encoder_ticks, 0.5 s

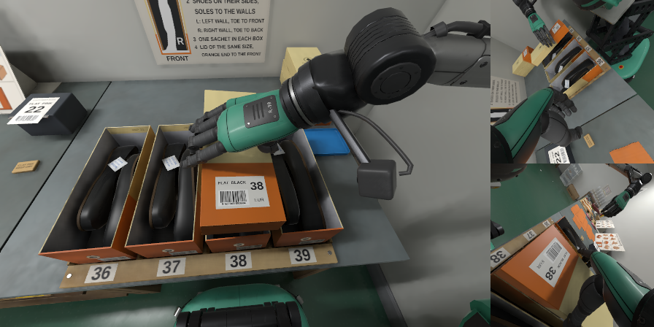R joints 118 59 -94 138 97 -45 -17, 373 -14 158, 29 11 -95, -6 99 10, 96, tips -2 -16 118, 24 133 109, 3 111 120, -15 110 117, -29 118 91. L joints 68 99 -27 99 121 -105 -76, 372 466 260, 12 28 -95, -8 96 27, 30, tips 15 -24 124, 21 -69 125, 4 -69 125, -12 -70 121, -28 -72 109. Torso joints 174. Base. Head -5 41. Camera 179 -7 407, 59 -6 -80, -8 -100 2
3394,2715,978,3618,3154,1537,1856,96,-2,-16,118,24,133,109,3,111,120,-15,110,117,-29,118,91,2819,3177,1736,3177,3427,856,1183,30,15,-24,124,21,-69,125,4,-69,125,-12,-70,121,-28,-72,109,174,0,0,2048,1996,2511

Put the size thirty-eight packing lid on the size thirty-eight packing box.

3395,2714,978,3617,3156,1537,1855,96,-3,-2,122,24,133,109,4,102,121,-14,102,119,-29,118,91,2819,3176,1737,3176,3426,855,1183,30,15,-24,124,21,-69,125,4,-69,125,-12,-70,121,-28,-72,109,174,-1,0,2048,1996,2511
